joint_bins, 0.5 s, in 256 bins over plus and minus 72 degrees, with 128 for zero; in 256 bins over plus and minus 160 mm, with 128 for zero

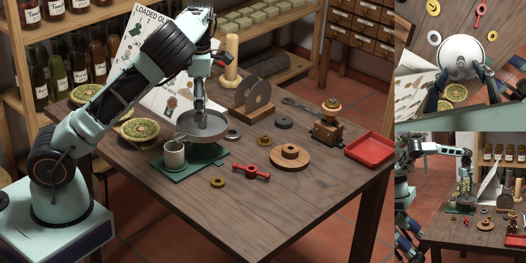R joints 46 45 73 96 -44 75 -98, 525 19 157, 0 0 -100, -72 -70 0, 74. Torso joints 304. Base. Camera -546 -971 1059, 61 56 -56, 68 -73 0

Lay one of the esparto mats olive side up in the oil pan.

109 123 125 143 130 114 169 254 129 128 128 128
